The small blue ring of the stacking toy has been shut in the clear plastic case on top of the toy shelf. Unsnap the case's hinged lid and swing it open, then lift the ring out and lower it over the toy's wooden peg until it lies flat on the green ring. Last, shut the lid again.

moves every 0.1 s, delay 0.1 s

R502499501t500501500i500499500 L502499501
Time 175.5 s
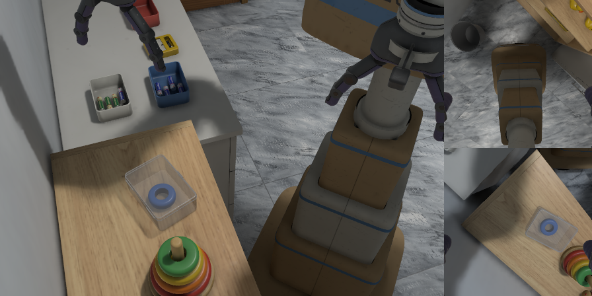C551 R459613392500600500590500456126t500426646i500574647e513534408 L556612356500600500411500545126t500575646i500426647e614531366

R504506497500494500500t500512500i500488500
R507518490500484500500
R509527486500478500500t500511499i500489499
R509530484500476500500t500507499i500490499
R509528485499476501500t500506500i500489500
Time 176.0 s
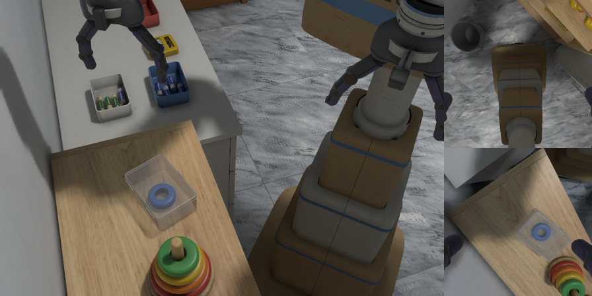C551 R461622388500600500597500476106t500438646i500561647e513538404 L556612356500600500411500545126t500575646i500426647e614531366

R509527486499476501500t500506500i500488500
R509527487500477500500t500506500i500495500
R508526487500478500500t500507500i500495500
R508525487497478500500t500507500i500497500
R508524487493478501500t500500501i500491500
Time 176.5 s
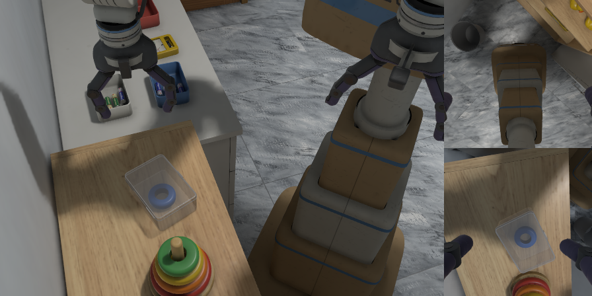C551 R465637380500600500598500518084t500448646i500549647e515549396 L556612356500600500411500545126t500575646i500426647e614531366

R508523489488479501500t500512500i500473497
R507523490482478500500t500502500i500501500e492509498
R506521492477478499500i500506500e478504504
R506521492473478498500i500514501e466506508
R504516494478484499500e468507508
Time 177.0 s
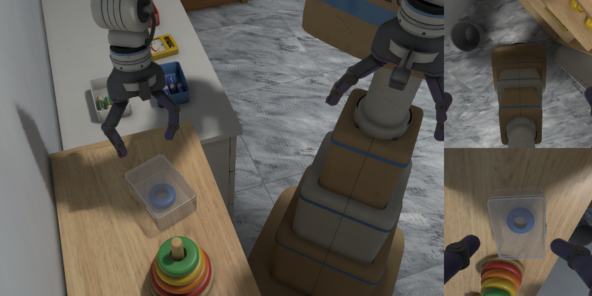C551 R468650373507595469582512556075t500453646i500544647e509555395 L556611356500600500411500545126t500575646i500426647e614531366

R502507498489492500500e482506504
hold
hold
R503498500
hold
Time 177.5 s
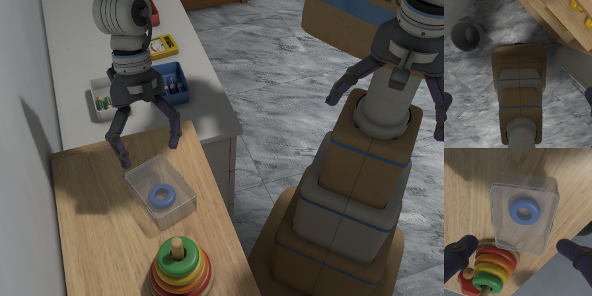C551 R469652372510591461578517560077t500453646i500546647e505556396 L556612356500600500411500545126t500575646i500426647e614531366

R502500500
R507505496
R512511491
R514516490
R511519491
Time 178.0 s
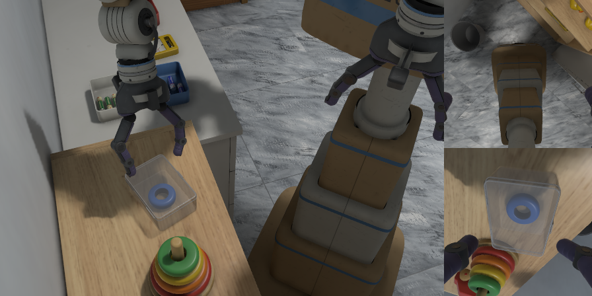C551 R471656369510591461578517560077t500453646i500546647e506558395 L556612356500600500411500545126t500575646i500426647e614531366

R508524494
R506525497499501500500
R507523501
R509519504
R513517508
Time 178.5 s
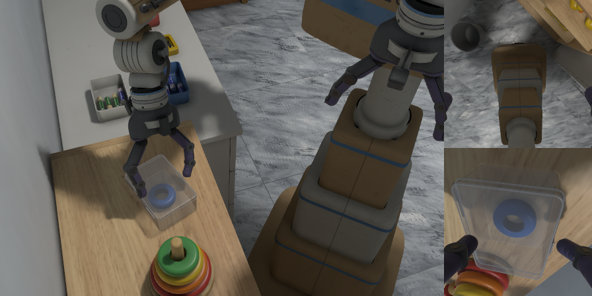C551 R474667367510591460579518559079t500451646i500546647e507566392 L556612356500600500411500545126t500575646i500426647e614531366

R515519509t500503501
R511517507t500509502
Rt500516503
R505513503t500522503
Rt500525503
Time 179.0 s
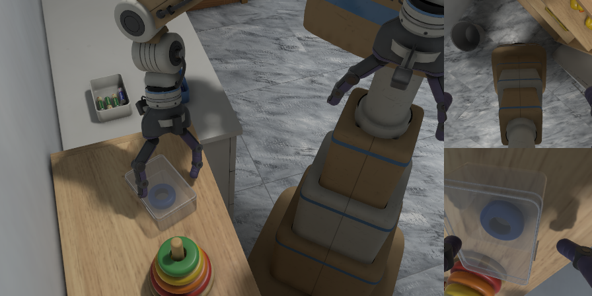C551 R477669369505590456578525558093t500437644i500546647e510568391 L557612356500600500411500545126t500575646i500426647e614531366

Rt500520503i500495500
Rt500515503
Rt500514503
Rt500514503i500495500
Rt500514503i500495500
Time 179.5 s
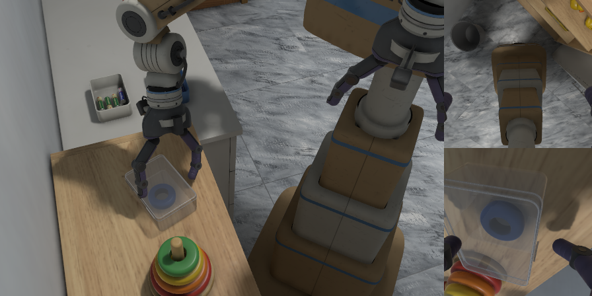C551 R477670369504590456578525558089t500436644i500542647e510569390 L557612356500600500411500545126t500575646i500426647e614531366

Ri500495500
Rt500510503i500495500
Ri500495500
Ri500495500
Ri500495500
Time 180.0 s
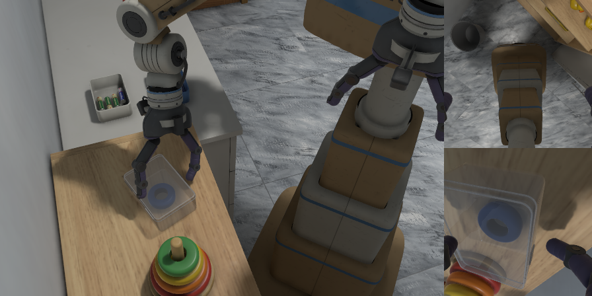C551 R477670369504590456578525558086t500432643i500535647e510569390 L557612356500600500411500545126t500575646i500426647e614531366

Rt500514503i500495500
Ri500495500
Ri500495500
Ri500494500
Ri500495500
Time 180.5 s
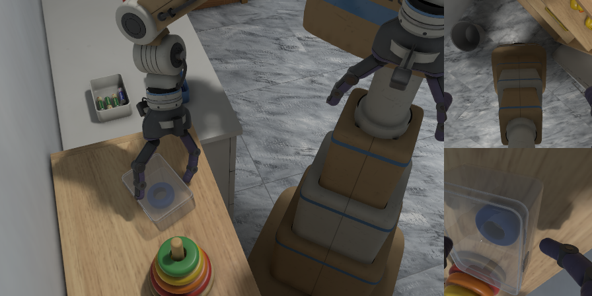C551 R477670369505590456578524558083t500429642i500528647e510569390 L556612356500600500411500545126t500575646i500426647e614531366

Ri500495500
Ri500495500
Ri500495500
Ri500495500
Ri500494500
